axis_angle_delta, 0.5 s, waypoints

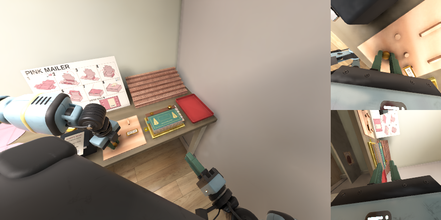R 373 4 90, 56 83 -1, -1 1 100, 22. L 332 345 18, 1 0 -100, 100 2 1, 21. Base. Head 22 47. Camera 200 30 515, 63 25 -73, 37 -93 0

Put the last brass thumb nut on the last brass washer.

right position: 0.0 0.0 0.0
left position: 2.5 -1.4 7.1; rotation: -0.02 -0.03 1.00 3.7; gripper: 0.0
base: 0.0 0.0 0.0
head: -0.1 0.0
